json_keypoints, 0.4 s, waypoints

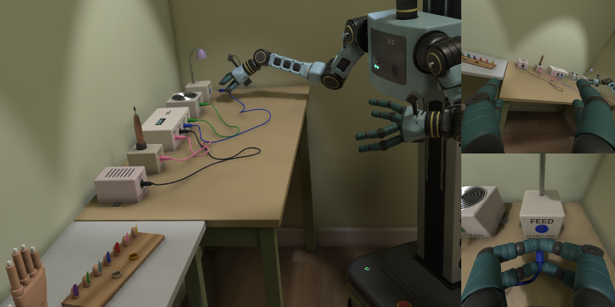R 448 -742 848, 76 -38 -53, -46 -89 -1, 0, tips 19 -4 110, 19 7 111, -19 13 109, -19 -7 109. L 385 365 1017, 71 -70 -7, -65 -69 32, 112, tips 19 66 131, 19 -66 131, -19 -66 131, -19 66 131. Base. Camera 1049 1565 1528, -24 -90 -38, -95 30 -11
{"right": {"points": [357.1, -696.1, 911.6, 452.6, -733.4, 848.3, 443.4, -751.2, 848.2], "thumb": [18.6, -3.9, 109.9], "index": [18.6, 6.6, 110.6], "middle": [-18.6, 12.6, 108.9], "ring": [-18.6, -6.6, 109.1]}, "left": {"points": [300.1, 449.2, 1025.6, 342.4, 319.6, 1038.1, 428.0, 410.5, 996.0], "thumb": [18.6, 66.1, 131.0], "index": [18.6, -66.1, 131.0], "middle": [-18.6, -66.1, 131.0], "ring": [-18.6, 66.1, 131.0]}, "base": [0.0, 0.0, 0.000]}

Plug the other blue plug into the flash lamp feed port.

{"right": {"points": [359.6, -697.9, 909.5, 454.1, -736.8, 845.9, 444.6, -754.5, 845.8], "thumb": [18.6, 1.5, 105.5], "index": [18.6, -2.1, 104.1], "middle": [-18.6, 5.6, 104.5], "ring": [-18.6, 0.0, 104.8]}, "left": {"points": [299.8, 449.3, 1025.7, 342.2, 319.8, 1038.1, 427.8, 410.6, 996.1]}, "base": [0.1, -0.1, 0.000]}
